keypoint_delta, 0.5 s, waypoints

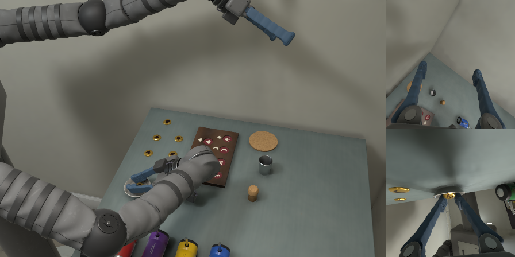R -202 897 730, -80 56 21, -26 0 -97, 20. L 205 505 881, 81 54 -21, 5 -43 -90, 124. Camera 1724, -2 68 73, 100 3 0

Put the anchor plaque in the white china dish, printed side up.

R500503500503501511498502491 L501499501499500499499502498
